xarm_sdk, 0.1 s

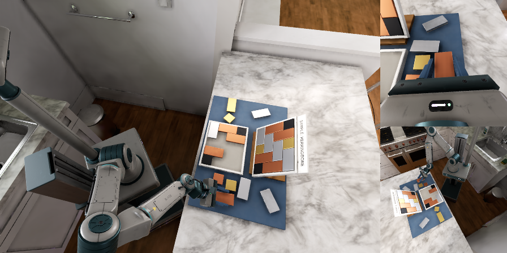R 414 -346 57, 64 -48 -60, -60 -80 0, 48. Base. Camera 242 -425 988, 19 45 -87, 89 -46 -4
arm.set_servo_cartesian([414.2, -346.2, 57.2, -179.8, -53.3, -37.2])
arm.set_gripper_position(374)
base.move(0.0, 0.0, 0.0)

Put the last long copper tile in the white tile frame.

arm.set_servo_cartesian([433.5, -312.6, 80.8, -179.6, -53.3, -38.1])
arm.set_gripper_position(289)
